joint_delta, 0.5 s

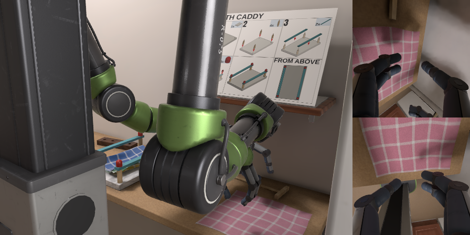R joints -4 -19 118 35 -95 98, 338 -154 112, 0 -8 -100, -1 -100 8, 36, tips 0 -27 145, 12 26 147, -12 26 147. L joints -21 16 60 89 -68 77, 513 -154 112, 0 -69 -72, -1 -72 69, 36, tips 0 27 146, 12 -26 146, -12 -26 146. Torso joints 769. Base. Camera -334 -454 501, 78 58 -24, 60 -80 1

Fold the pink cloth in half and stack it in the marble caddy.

R500501494500504496499t500500500i500500500m500500500 L501502491503500492501t500500500i500500500m500500500 T480 B500500500
